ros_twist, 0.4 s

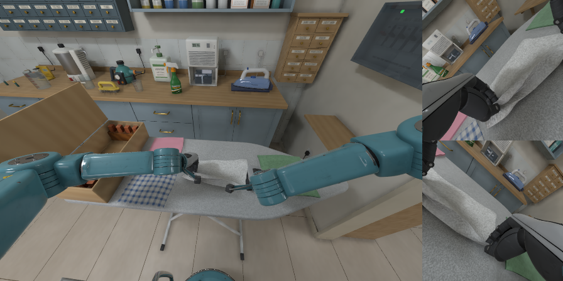R 424 -107 905, 1 0 -100, 99 -17 0, 0, tips 16 41 123, 21 55 125, 4 55 124. L 462 118 904, 0 0 -100, -99 16 0, 0, tips 15 -43 122, 21 -57 124, 4 -56 124. Base. Head 6 43. Camera 141 8 1397, 73 7 -68, 10 -99 0

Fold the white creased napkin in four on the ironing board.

right_twist: {linear: {x: 0.000, y: 0.000, z: 0.000}, angular: {x: 0.00, y: 0.00, z: 0.00}}
right_gripper: {position: 0.035}
right_thumb: {thumb_x: -0.004, thumb_y: -0.049, thumb_z: 0.006}
right_index: {index_x: 0.001, index_y: 0.041, index_z: 0.003}
right_middle: {middle_x: 0.001, middle_y: 0.030, middle_z: 0.002}
left_twist: {linear: {x: 0.000, y: 0.000, z: 0.000}, angular: {x: 0.00, y: 0.00, z: 0.00}}
left_gripper: {position: 0.036}
left_thumb: {thumb_x: -0.001, thumb_y: 0.045, thumb_z: 0.005}
left_index: {index_x: 0.001, index_y: -0.036, index_z: 0.004}
left_middle: {middle_x: 0.000, middle_y: -0.029, middle_z: 0.002}
cmd_vel: {linear: {x: 0.000, y: 0.000}, angular: {z: 0.000}}
head: {pan: 0.00, tilt: 0.00}
